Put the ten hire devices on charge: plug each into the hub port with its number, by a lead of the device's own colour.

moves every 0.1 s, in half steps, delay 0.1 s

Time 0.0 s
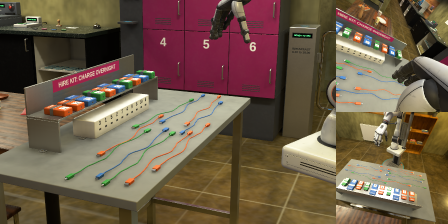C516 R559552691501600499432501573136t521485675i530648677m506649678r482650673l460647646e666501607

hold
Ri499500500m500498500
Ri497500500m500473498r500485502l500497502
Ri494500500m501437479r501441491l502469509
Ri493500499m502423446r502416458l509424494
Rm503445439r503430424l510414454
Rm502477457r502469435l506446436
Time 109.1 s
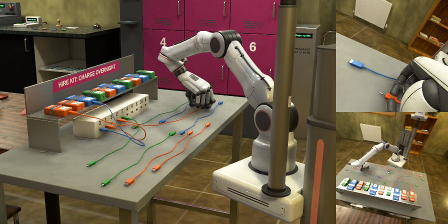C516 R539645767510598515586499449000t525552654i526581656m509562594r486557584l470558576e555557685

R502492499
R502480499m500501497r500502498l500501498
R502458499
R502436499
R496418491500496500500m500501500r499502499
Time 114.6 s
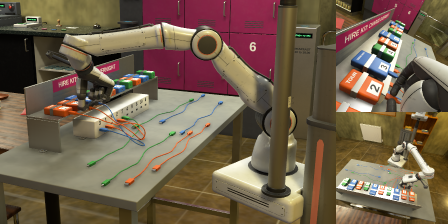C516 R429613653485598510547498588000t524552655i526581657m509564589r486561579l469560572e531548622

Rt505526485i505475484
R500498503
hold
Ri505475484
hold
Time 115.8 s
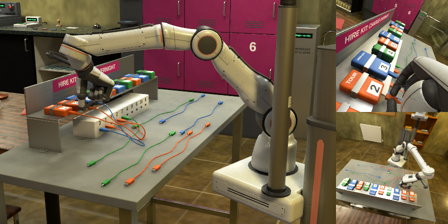C516 R429613653485598510547498588000t523553655i526581657m509564589r486561579l469560572e531548622

hold
hold
hold
R493500505501502502500
R492500506501506502500
R489500505502508503500
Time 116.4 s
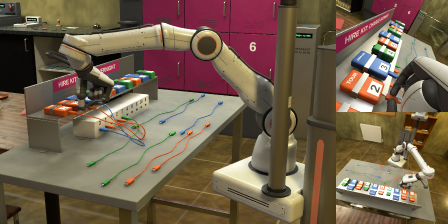C516 R429613653485598511548498588000t523553655i526581657m509564589r486561579l469560572e530548622

R489502505502510506500
R489502505502510506500
R489500505503510505500t506524487
R487502506502510503500
R486502508501510504500
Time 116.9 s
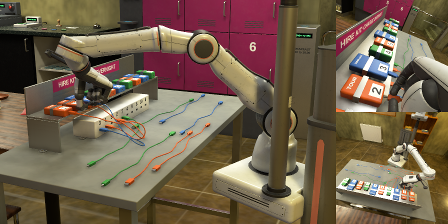C516 R427613654482597514556498583000t520554653i525582658m509564589r486561579l469560572e527551621

R485502510503508505500
R487502509503506505500
R489502508501504502500
hold
R494502509
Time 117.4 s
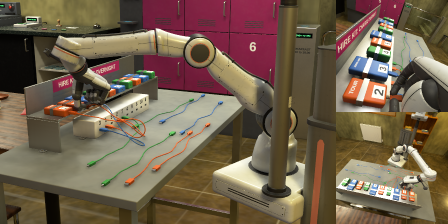C516 R425613654479596517562499578000t519555652i525582658m509564589r486561579l469560572e525554621

R499500506
hold
hold
R495500506
R493500507
hold
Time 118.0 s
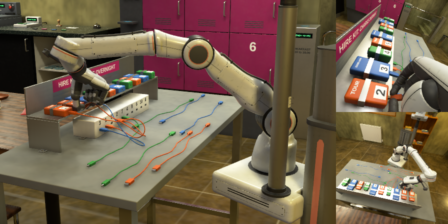C516 R424613654480596517562499578000t520555653i525582658m509564589r486561579l469560572e524555621

Rt508524487i506473482
hold
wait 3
R499500506
R502500503t507518491i505478486m500499503r500499502l501499502
R502500503t505505497i502491493m500498510r500499505l501499505
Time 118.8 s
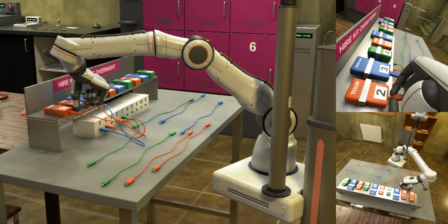C516 R424613655480596517562499578000t520555653i525582658m509564589r486561579l469560572e524555621

R502498503t504495501i500502498m500500511r500497512l502496508
Rt504493501i500504498m500500513r500498507l501498506
R503494500500498500500t504493502i500504499m499500509
R512494496499492498500t505493502r500500503l500500502
R521494492497484495500t505493502i499500500m500500501l500500502
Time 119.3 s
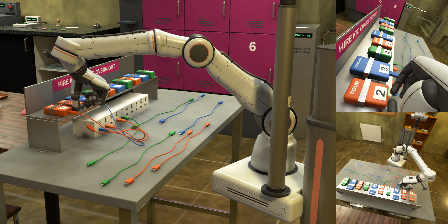C516 R425614655480596517561499579001t522551653i525586656m509562605r486558589l470556580e525554621

R529494489495480493500t503494501l500500502
R529496489495478493500t499500500i500499500r500499502l500500503
R532496490495478493500t498502500r500499502
R532498490495480493500t498503500
R524498493498486497500
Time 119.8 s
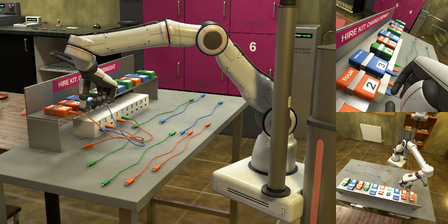C516 R432613652483598509544499590006t525546655i525586656m509562605r486557593l469556584e535544621

R514498495499494498500
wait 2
R503498500
hold
R504498499500498500500t500497500i499502500
R510498497500488500500
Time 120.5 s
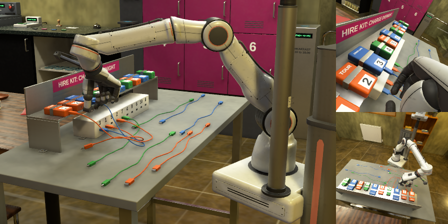C516 R434613651484598508540499592005t524547655i525586656m509562605r486557594l469556584e539541621

R515498494500476500500
R522500489500460500500i500501500
R524506488500446500500
R521520488500436503500
R515534487500432503500
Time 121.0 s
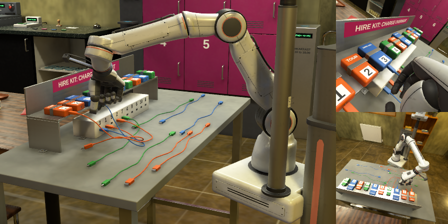C516 R438615649483599503512499599009t524544655i525588657m509562605r486557594l469556584e551533622

R507548490500438500500
R501552492500446500500
R499546496498460501500
R500530497500476503500
R500514500500488503500
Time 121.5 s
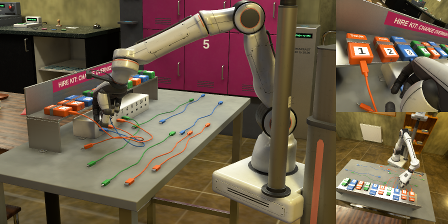C516 R439627646485599493460500592009t524544655i525588657m509562605r486557594l469556584e564528625

hold
hold
hold
R499506496500504500500t500501500
R494512492502506499500t500504499i500498499m500500499r500500499
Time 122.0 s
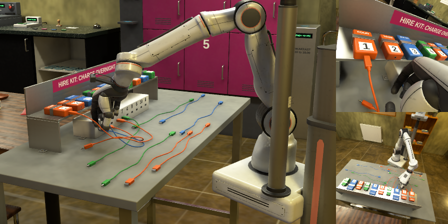C516 R439629645484598492455500589009t524544655i525588657m509562605r486557594l469556584e565527625

R491520487500506497500t500502500i500499500m499500500r499500500
R487522485500506497500t500502499i500498499m500500499r500500499
R486522483502506496500t501504498i501496498m500500496r500501497l501500497
R483518480504506495500t500499500i500500501m500500501r500500501l501499500
R484520477503506493500i500501501
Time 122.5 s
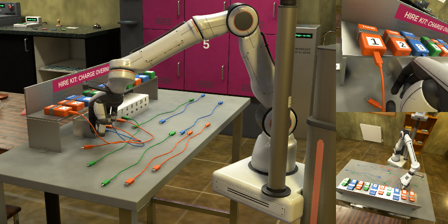C516 R436634643486599494460500591006t524547654i525587656m509562605r486557593l469556584e558530623

R483522480503506493500
R488524486l500500501
R494526492500500497500
R500526497
R502520499500500500500
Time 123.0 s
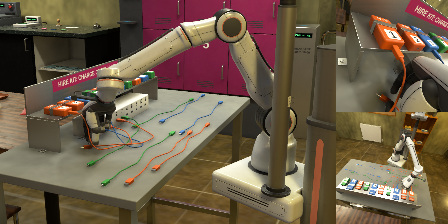C516 R432641638491600497464500593007t524546654i525587657m509562606r486557594l470555585e549535621

R502510499
hold
hold
hold
hold
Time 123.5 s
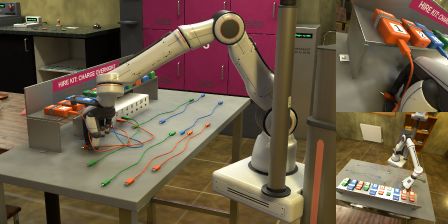C516 R432644637491600497464500593007t524546654i525587657m509562606r486557594l470555585e547535621

R503502500500504503500
R503504500497506507500
hold
hold
hold
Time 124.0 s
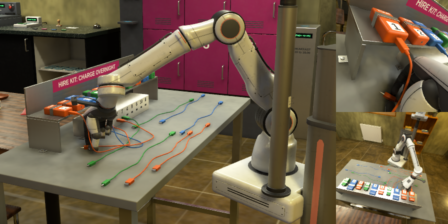C516 R432645637488599496466500594007t524546654i525587657m509562606r486557594l470555585e548535621

Rt500505500i500495500
hold
Rt500505500i500495500
Rt500503500i501495500
Rt500502500i501495500
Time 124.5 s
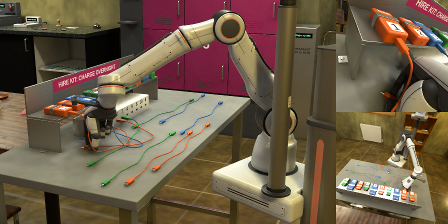C516 R432645637488599496466500594000t524551654i525583657m509561606r486557594l470555585e548535621

Rt500503500i501495500
Rt501504498i501495497m500500499r500500499l500500499
Rt502514493i503485491m500500496r500500496l501501497
Rt503524487i504477485m500499495l501501496
Rt503525486i504475484m500500495r500500496l501501496
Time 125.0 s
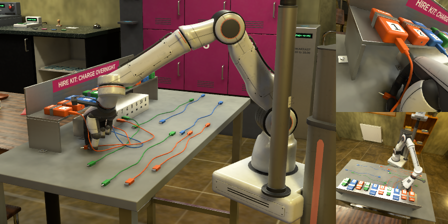C516 R432645637488599496466500594000t525553654i528579657m509562603r486557592l470556583e548535621

Rm500500495r500500496l501501496
Rm500500495r500500496
Rt505525486m500500496r500501496l501501497
Rm500500496r500501496l500501497
Rm500500496r500501496l500501497
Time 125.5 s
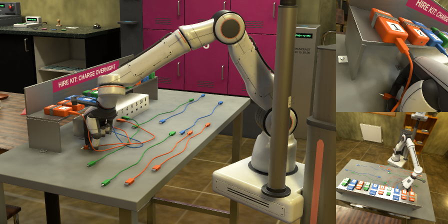C516 R432645637488599496466500594000t523554654i527579657m509561595r486557586l470557577e548535621

Rm500500496r500501496l500501497
R503494500m500501497l500501497
R504484502m500502498r499501498
R509474509500500503500m500502498r499502498
R515464514498502504500
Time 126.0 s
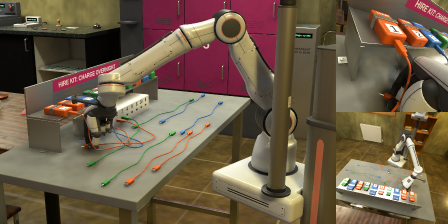C516 R432643638488599496466500594000t523554654i527579657m509563590r486558581l469559573e548535621

R523456518498506504500
R526452523499514506500r500502499
R526452523500522503500
R524450520500530503500
R518446519500536503500
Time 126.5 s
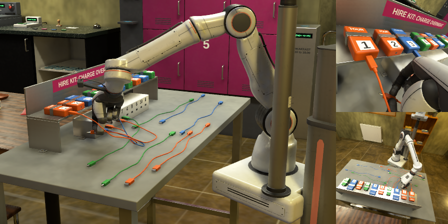C516 R438631643483599497478500598000t523554654i527579657m509564589r486561580l469559573e556531622

R514444520500544500500
R507444517500550497500
R499446516500554497500
R489452515502550499500
R476464517502542499500
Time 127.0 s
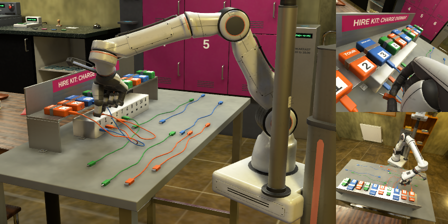C516 R439616648482598504522500598000t523554654i527579657m509564589r486561580l469559573e551533622

R472482515499530498500
R474496511499516498500
R484502509
hold
R501498502
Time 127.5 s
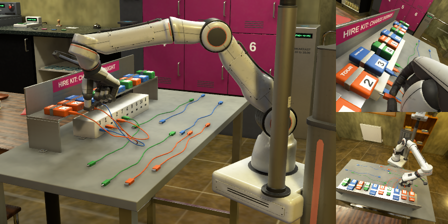C516 R433613652484598507540499592000t523554654i527579657m509564589r486561580l469559573e538542622

hold
R502498499
R500498500501504502500
R497498502500512500500
R494498502502516499500
R494500502502516499500
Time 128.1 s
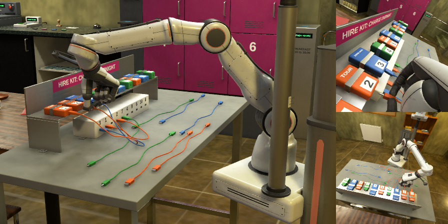C516 R433613652484598508542499591000t523554654i527579657m509564589r486561580l469559573e536543622

R494500502502514499500
R495500503
R495498503
R496498505
R496496505
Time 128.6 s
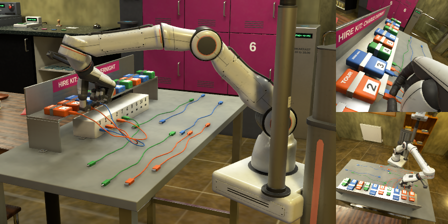C516 R431613652486598511551498586000t523554654i527579657m509564589r486561580l469559573e530548621

R495498503
hold
hold
hold
hold
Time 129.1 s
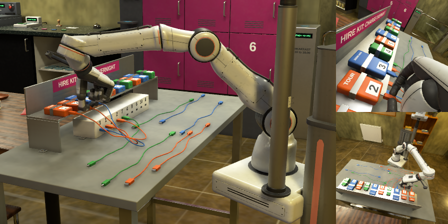C516 R429613653486598511551498586000t523554654i527579657m509564589r486561580l469559573e529549622

R498496501
R495496503
R492498503500502503500
R494498502501506504500
R496498501501510504500
R494498502502510506500
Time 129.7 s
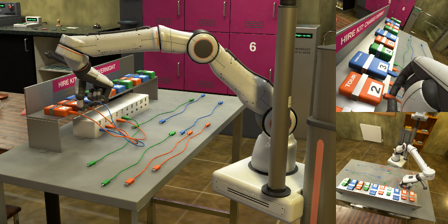C516 R428613653485598511554499584000t523554654i526579657m509564589r486561580l469559573e528551622

R491498504503510505500
R492498503503510505500
R491500504502510506500
R491500504501510504500
R489500505502508503500
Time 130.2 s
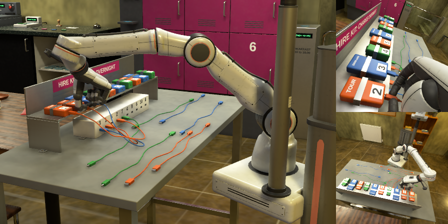C516 R426613654481597515562500578000t520555654i526579658m509564589r486561580l469559573e525554621

R491502504502508503500
hold
hold
hold
R493498505
R491498504
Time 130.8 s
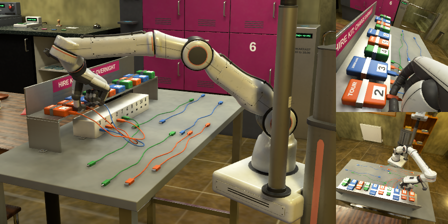C516 R425614654480596517566501575000t520556653i526579657m509564589r486561580l469559573e523556621

hold
hold
R501500504t507518491i504479488
R507500503t502506497i501492496
R507500503t500500499i500501500
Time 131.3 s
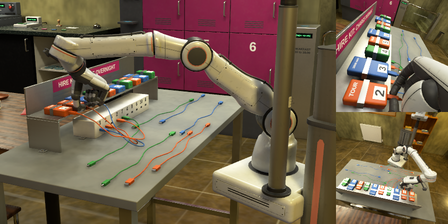C516 R425613654480596517566501575000t519556653i526579657m509564589r486561580l469559573e523556621

Rt500499499
Rt500499500i500502500
Rt500498500i500502500
Rt501495501i499506500m500499503r500499502l500499502
Rt504493501m500499508r500500505l500498505
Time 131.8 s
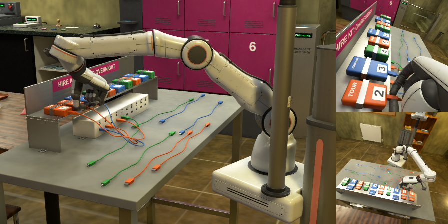C516 R425614655480597517566500575000t519553653i526582657m509564589r486561580l469559573e523556621

Rt505495501m500499508r500498505
Rt504498500i500500499m500500509r500497509l501498508
R504488499t504498501i500500499m500499508
R506472498m500498505r500499507l501499506
R522456504498504497500t504497501m500500503r500500503
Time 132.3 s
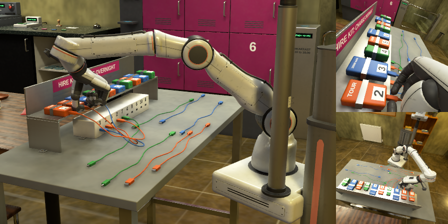C516 R426613654480597517566500575005t522548654i525587657m509562601r486557590l469556582e524555621

R548448512494510492500m500501502r500500502
R568458537494518492500t499500500r500500501
R579480566495526493500
R583502589497532495500
R583512596498536497500m500500501
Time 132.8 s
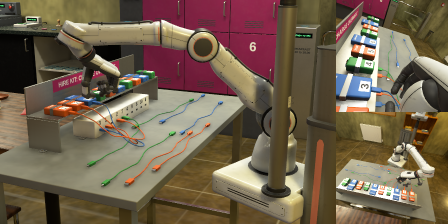C516 R439604662486598516574500567008t525546655i525587657m509562605r486557593l470556584e529549626

R582516599499536496500
R580518598499536496500
R578520599500538497500
R578522599500538497500
R577526598500538497500
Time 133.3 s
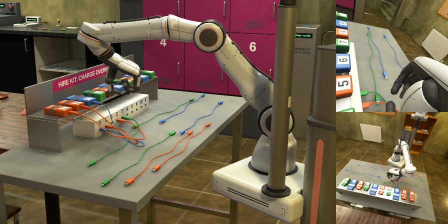C516 R459608688493598517592499539007t524546655i525587657m509562605r486557593l470556584e536544637

R575526599500540497500
R575526599499540498500
R575528599500540500500
R573528595500542500500
R573530595502542499500
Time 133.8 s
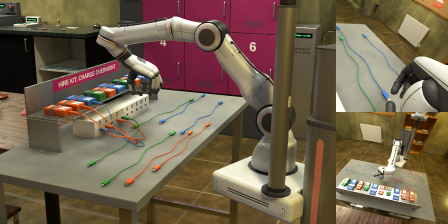C516 R479616715500598518600499504007t524546655i525587657m509562605r486557593l470556584e539546652

R571530597502542499500
R570530595501542502500
R564528587501538502500
R557524573503530500500
R545518559502524499500
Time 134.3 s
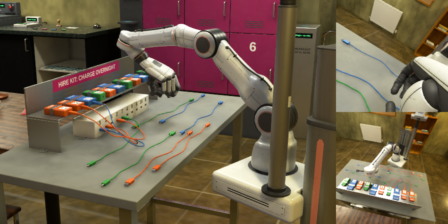C516 R498624740507598516594499465007t524546655i525587657m509562605r486557593l470556584e540556670

R538514549500522500500
R527512537501516502500
R513506518
hold
R500496497502500499500
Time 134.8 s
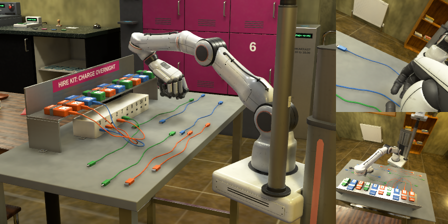C516 R507629752509598515586500449007t524546655i525587657m509562605r486557593l470556584e541564680

hold
hold
hold
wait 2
R502498496
hold
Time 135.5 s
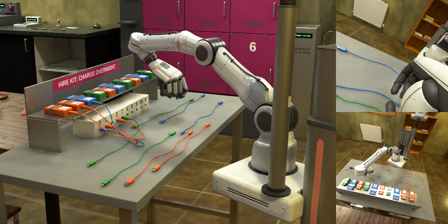C516 R506629752510598515586500449007t524546655i525587657m509562605r486557593l470556584e540564680

hold
hold
B501497500
B505487500
R503500500 B511474500
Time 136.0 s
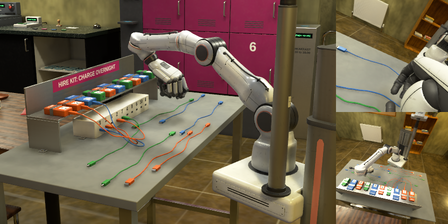C516 R507628752510598516586500449007t524546655i525587657m509562605r486557593l470556584e541564680

B517461501
B521452501
B523448500
B524447500
B522450501
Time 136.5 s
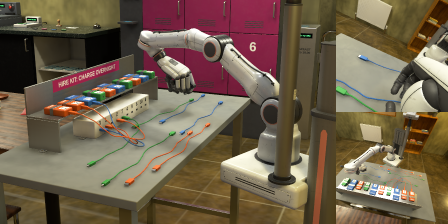C516 R517629776510598516586500449007t524546655i525587657m509562605r486557593l470556584e550564701

B519455501
B515465500
B510478500
B504491500
hold
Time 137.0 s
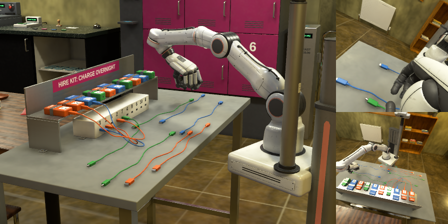C516 R525629795509598515586500449007t524546655i525587657m509562605r486557593l470556584e559564722

hold
hold
hold
R506506505
R508514511
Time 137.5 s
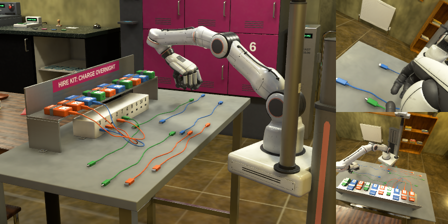C516 R525629795510598516586500449007t524546655i525587657m509562605r486557593l470556584e559564722

R512526521500498500500
R516534526
R516542526500498500500
R512546524
R498542518
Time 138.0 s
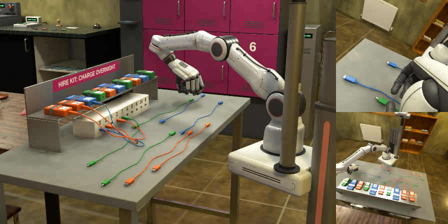C516 R528638801510598515587499451007t524546655i525587657m509562605r486557593l470556584e559567726

R488530514
R489520505
R500512500
hold
hold
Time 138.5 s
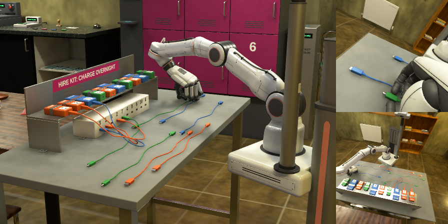C516 R527645803510598515587499451007t524546654i525587657m509562605r486557593l470556584e557573728

R502500499
hold
Rt500502500i500497500
Rt500504500i500495500
Rt500504500
Rt500504500i501495500
Ri501495500
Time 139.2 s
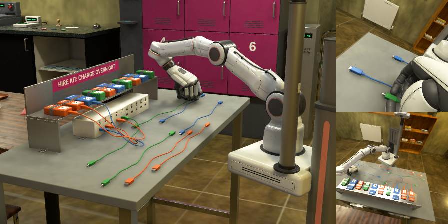C516 R527645803510598516587499451002t524550654i525583657m509562605r486557593l470556584e558573728

Rt500498500i500499500
Rt501509496i501490495m500500498r500500498l500500498
Rt502519490i503482489m500499495r500500496l501500496
Rt503526486i505476485r500500496l501501496
Rm500500495r500500496l501501496
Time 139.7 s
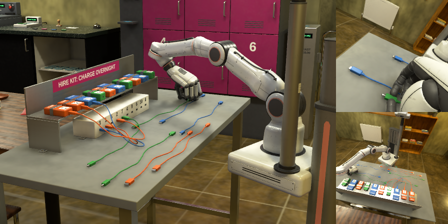C516 R527645803510598515587499451000t524551654i526580656m509562604r486557592l470556583e558573728

Rt504525487m500500495r500500496l501501496
Rt503521489i504479487r500501496
Rt502517492i503482490m500500496r500501496l500501497
Rt502513494i502486493m500500496r499501496l500501497
Rt501511495i501488494m500500496r499501496l500501497
